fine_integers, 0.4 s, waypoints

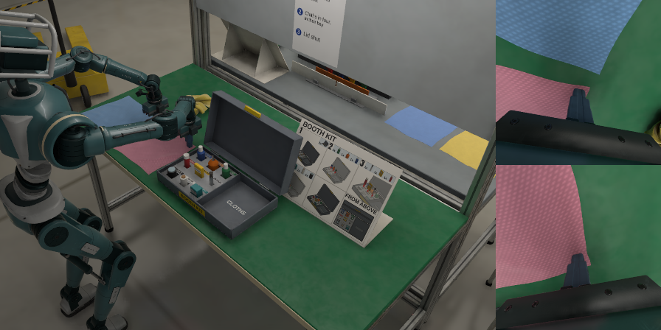R 576 -113 813, 0 1 -100, 100 -3 0, 0. L 571 107 813, 0 1 -100, 100 6 0, 0. Base. Camera -400 -1443 2094, 54 54 -65, 71 -70 1
57564,-11292,81333,-22526,-21779,-101,0,57057,10691,81332,-21533,-22783,-102,0,0,0,0

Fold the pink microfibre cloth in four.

57316,-11305,82013,-22561,-21712,-120,1600,56922,10743,82067,-21656,-22726,35,1600,13,-7,-7
